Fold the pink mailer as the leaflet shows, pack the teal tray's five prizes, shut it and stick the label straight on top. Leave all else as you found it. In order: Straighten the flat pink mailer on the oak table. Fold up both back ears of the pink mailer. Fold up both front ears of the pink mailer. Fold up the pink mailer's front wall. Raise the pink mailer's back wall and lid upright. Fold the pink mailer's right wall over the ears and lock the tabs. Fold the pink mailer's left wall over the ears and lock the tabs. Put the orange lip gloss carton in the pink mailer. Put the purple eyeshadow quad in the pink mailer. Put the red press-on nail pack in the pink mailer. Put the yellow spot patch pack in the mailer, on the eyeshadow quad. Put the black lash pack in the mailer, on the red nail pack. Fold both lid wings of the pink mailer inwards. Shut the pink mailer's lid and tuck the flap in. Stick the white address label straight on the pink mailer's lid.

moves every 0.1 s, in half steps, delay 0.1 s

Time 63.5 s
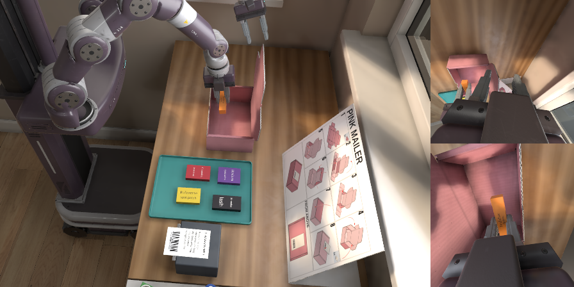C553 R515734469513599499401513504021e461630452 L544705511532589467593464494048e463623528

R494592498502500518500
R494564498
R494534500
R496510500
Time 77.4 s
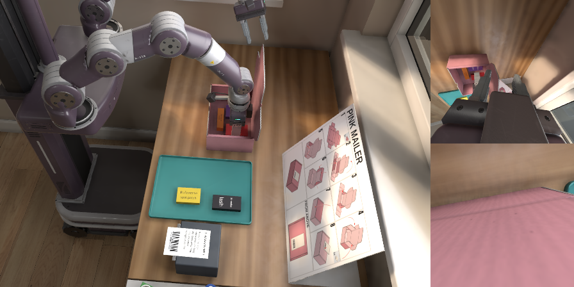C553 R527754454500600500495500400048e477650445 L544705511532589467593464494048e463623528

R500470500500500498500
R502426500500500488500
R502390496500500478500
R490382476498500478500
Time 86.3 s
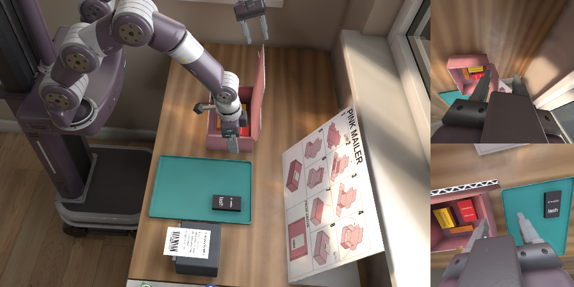C553 R522731417516599501495502400065e461628422 L544705511532589467593464494048e463623528

R482518370498502504500
R482540378498502510500
R482560392498500514500
R487552428498500512500
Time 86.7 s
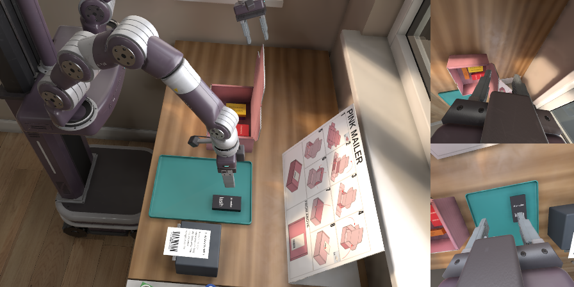C553 R519737391511599501494502400065e464636408 L544705511532589467593464494048e463623528

R492528466498500506500
R496508490
hold
hold
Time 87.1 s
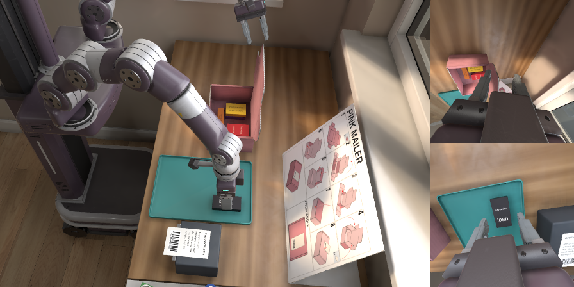C553 R518742384507600501494501400065e466640405 L544705511532589467593464494048e463623528

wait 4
R498498502
hold
hold
hold
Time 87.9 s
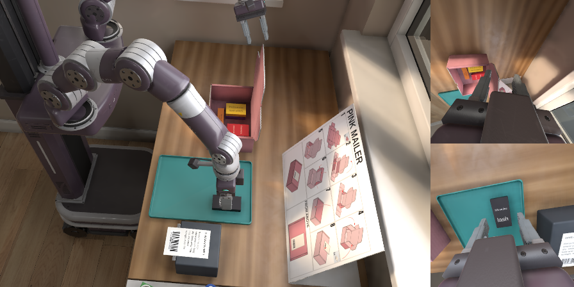C553 R518742384507600500494500400065e466640405 L544705511532589467593464494048e463623528

R496538504500500508500
R496572506500502514500
R498568504500502512500
R498536502500500504460
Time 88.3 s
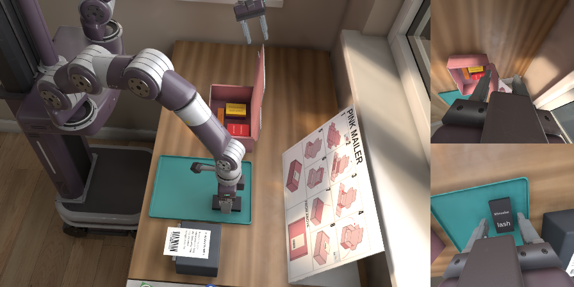C553 R518752385500600500493500400065e470646405 L544705511532589467593464494048e463623528

R496510502500500500460
R496500502500500498460
hold
hold
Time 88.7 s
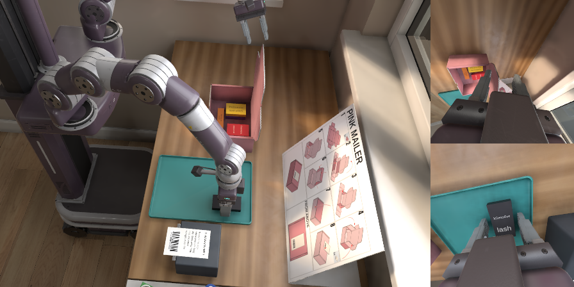C553 R518755385500600500494500400045e472649404 L544705511532589467593464494048e463623528

R498498500500500500460
R498496500500500500490
R498484500500500500490
R500464502500500498490
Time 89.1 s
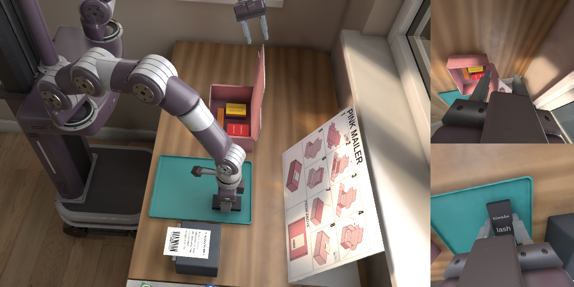C553 R518754385500600500494500400043e471649404 L544705511532589467593464494048e463623528

R504426510500500488500
R508396524498500480500
R513404560498500480500
R517434598500498486500
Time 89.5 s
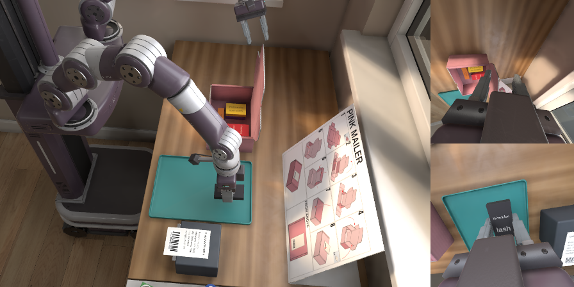C553 R519739388510600499493500400043e466639407 L544705511532589467593464494048e463623528

R520460620500498492500
R520472626502498496500
R518478628
R516482630
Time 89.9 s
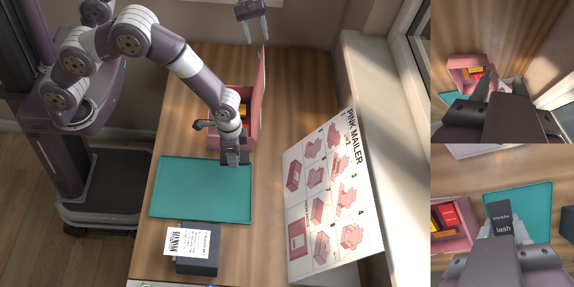C553 R523731416515599499494500400043e462629424 L544705511532589467593464494048e463623528

R516490632
R518500630
R518510630502498500500
R516514622
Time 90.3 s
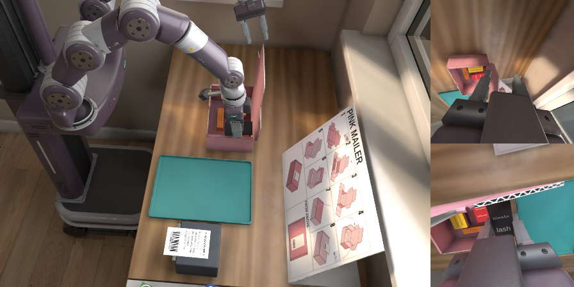C553 R527730439515599499495499400043e463630434 L544705511532589467593464494048e463623528

R511510584502498498500
R505504544
R500502516
hold
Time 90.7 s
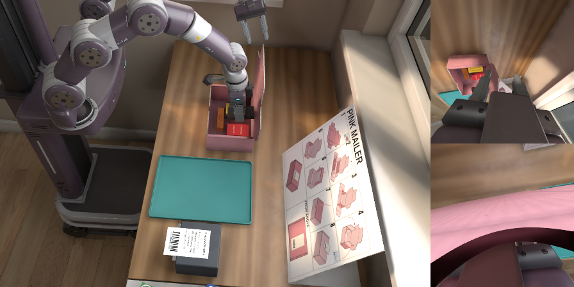C553 R529732454515599499496500400043e466633443 L544705511532589467593464494048e463623528

hold
hold
R496530500500500508500
R494562500500500516500
R494578498502500520500
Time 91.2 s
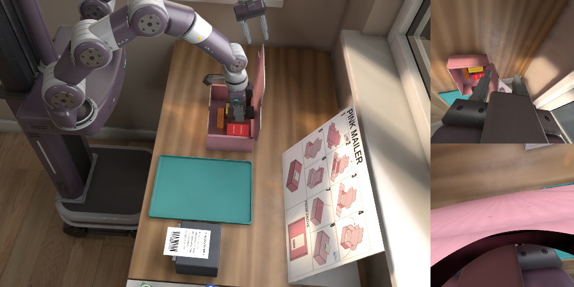C553 R529734454513599500496500400043e467635444 L544705511532589467593464494048e463623528

R494574498502500518500
R494554498502500512500
R494528500
R496510500
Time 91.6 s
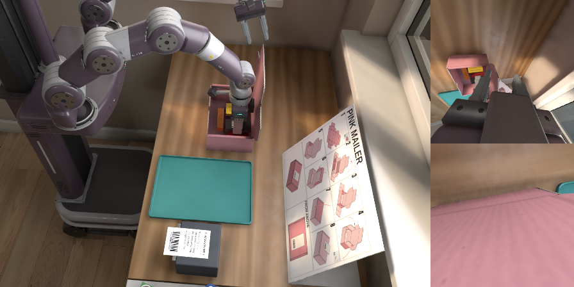C553 R528749454500600500496500400043e475647444 L544705511532589467593464494048e463623528

R498500500500500500510
R500486500500500498509
R498472500
R490452500
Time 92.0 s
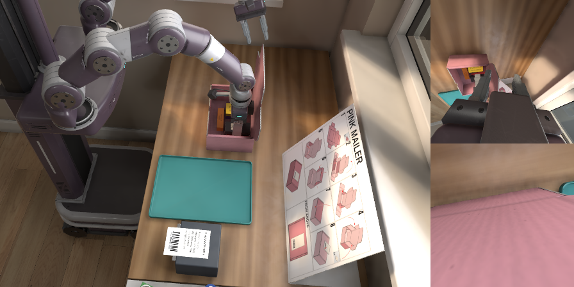C553 R528750454500600500496500400052e475648444 L544705511532589467593464494048e463623528

R482436500500502502500
R478426502502508502500
R476424502506518502500
R478428492512534500500
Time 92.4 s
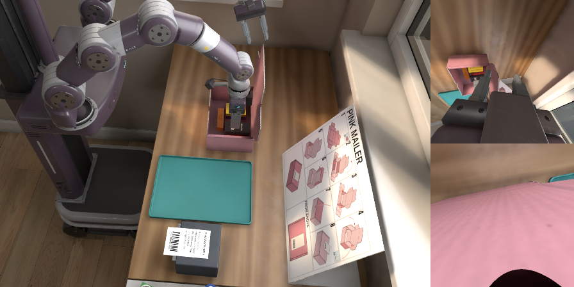C553 R525738454501600501493501400052e470639444 L544705511532589467593464494048e463623528

R484430480518548498496
R489442462520556498500
R493454446522558498500
R497460436522558498500
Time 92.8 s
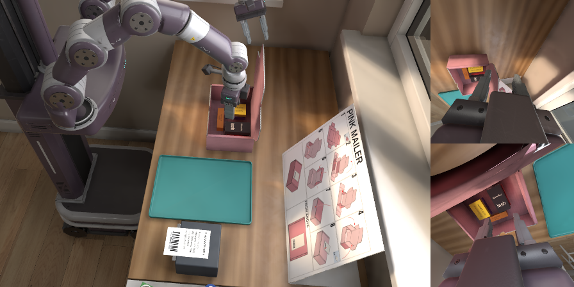C553 R522723449505599513459514410048e461627435 L544705511532589467593464494048e463623528

R499464432520558498500
R497466432520556498500
R497466434520556498500
R499464434520556498500
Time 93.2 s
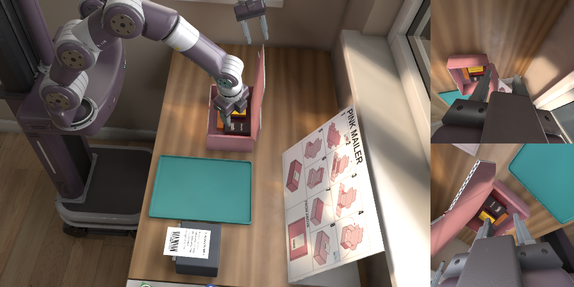C553 R521716435514596524427527438048e455622426 L544705511532589467593464494048e463623528

R499466432518556498500
R499466430518556498500
R503466434518556498500
R517468438518552496500
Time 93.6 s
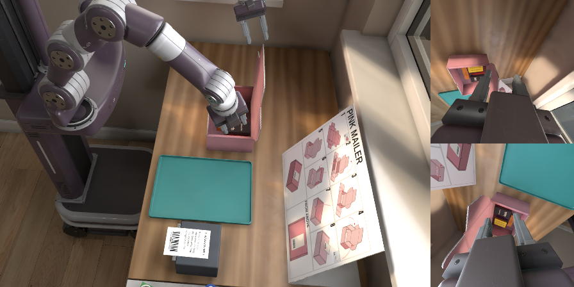C553 R522710423525592529410533471048e451620421 L544705511532589467593464494048e463623528

R535472446516546496500
R552482469510528498500
R564492491 L498500498
R560510517 L494514482500498500500
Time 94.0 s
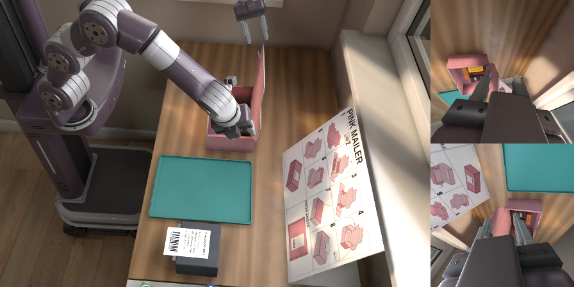C553 R530704413535589530407536505048e453623415 L544705511532589467593464494048e463623528

R545524537498498500500 L489528464500496502500
R521534550500498510500 L487534452500496512500
R503536554502500520500 L487534452500498522500
R491528542500500522500 L487528464502500522500
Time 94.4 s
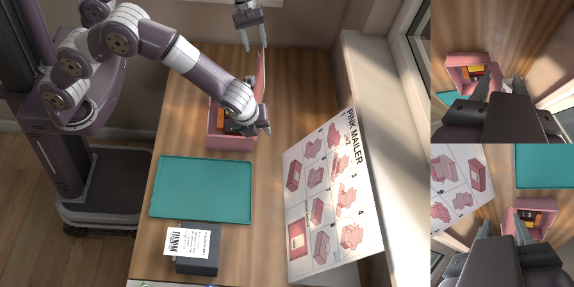C553 R538709418532590530406533505048e460627417 L543710505530590468594467496048e464624525

R488516526500500516460 L484518480502502516460
R480506514500498510460 L478506492500500510460
R476502506502498506464 L474502498498500506464
R482500502 L482500500500500504500
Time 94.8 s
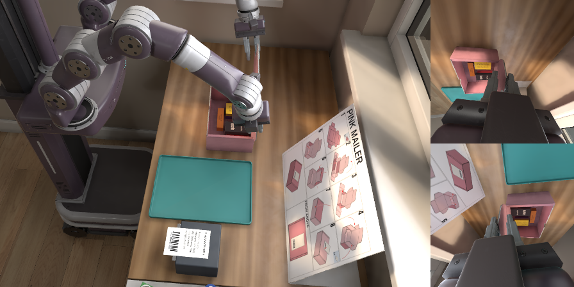C553 R535714424520593530402520504003e463629420 L539714499518593469598480496002e467627522

hold
hold
hold
hold
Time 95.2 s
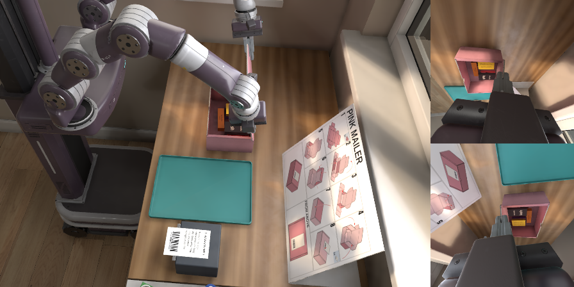C553 R534714424519594530402518504002e463629420 L538714499516594469598481496002e467627522

hold
R482500506510544498500
R466504512518586496500
R458504519522606496500
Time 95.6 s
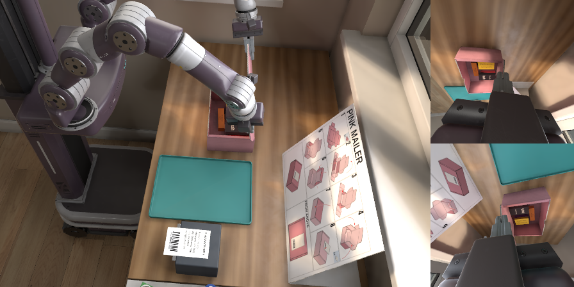C553 R532714425526592529405519525002e461628420 L538714499516594469598481495002e467627522

R460502525522606498500
R468502532522608500500 L498500500500500500500
R476502534520598500514
R484496522512560498500
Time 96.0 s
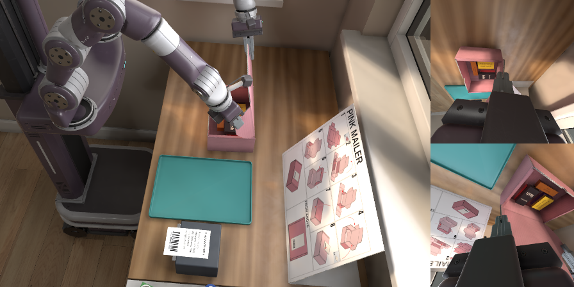C553 R525716430544589515450510586002e449619426 L538714499517593468598481496002e467627523

R488484504502512498523
R486464484494476494500
R488446466488452488500e464482477
R511448438480430484500e489496462
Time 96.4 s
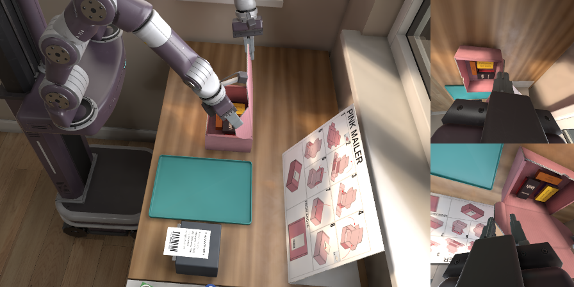C553 R523711430548587513456512589034e444615429 L538714499516593468598481495002e468627523

R541462419472416486516e529518450
R575476431466414488500e559536455
R593482461464418485512
R576510497472430492500
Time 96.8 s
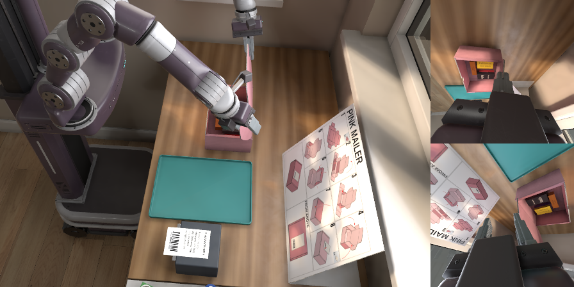C553 R536703416546586524414535539062e452620419 L538714499516593468598481496002e468627523

R546536523480442498504
R508544532490458504500
R478536534498472506500
R463524535504486508500
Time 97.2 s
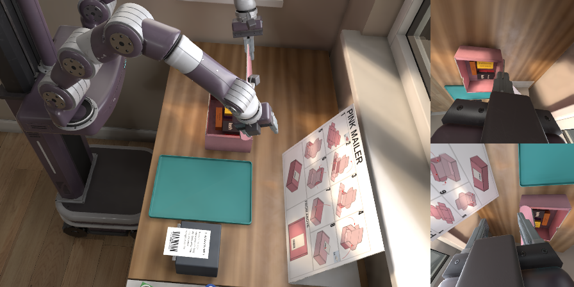C553 R540711421535589530406535506066e460627418 L538714499516593468598481496002e467627523

R461518537508494508500
R467514542512496510500
R473514548514496512503
R481512550514498512500
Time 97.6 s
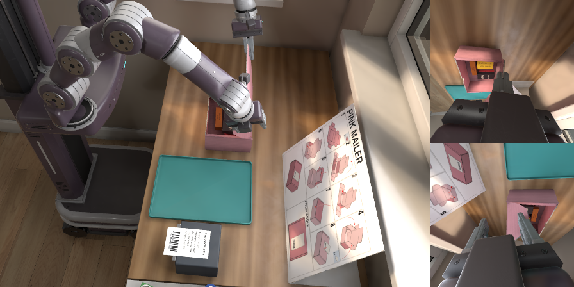C553 R534714428528589537404529504067e460627419 L538714499516593468598481495002e467627522

R487512548512498512500
R491510546512498510500
R499506542510498508487
R506502532510498504500
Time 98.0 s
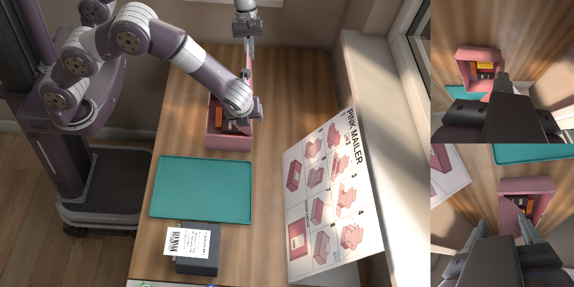C553 R532716438520587545402520504067e463629422 L538714499516593468598481496002e468627523

R510500522510498500471
R512498512
R510498502504500500490
R508498494500496500482
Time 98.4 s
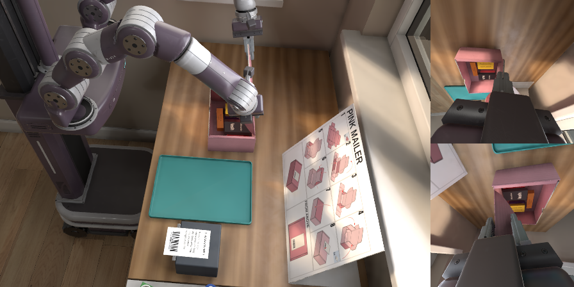C553 R534717441518585549402519504029e465632422 L538714499517593469598481496002e467627522

R504498488498490500490e514504492 Le502504500
R500498490498492498490
R498500494500498498490
R498500498500500498488
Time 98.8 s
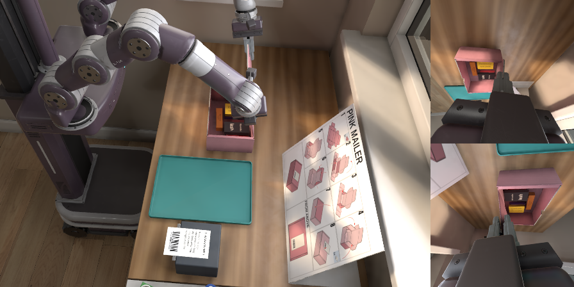C553 R535716439516585549402519499009e467632421 L538714499516593468598481495002e467627522

hold
hold
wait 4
L482502500492458500500
L466504496484416502500
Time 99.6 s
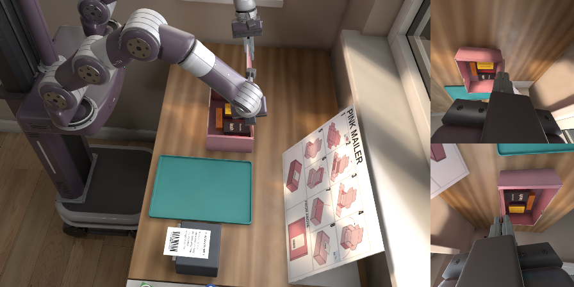C553 R535716439516585550402519499007e467632421 L538714499518593468598481498002e466625522

L456506489480398502500
L460504483480400504500
L470504480482416504500
L480502482486434502500
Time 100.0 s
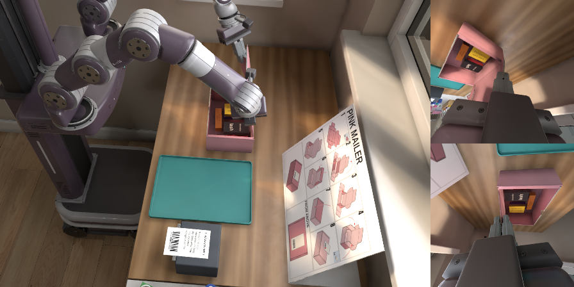C553 R535716439516585550402519499007e467632421 L531716497537590475579484559002e457618520

L484502482488442502500
L486502482490456502512
L484502484494486502500
L482502484500516500530
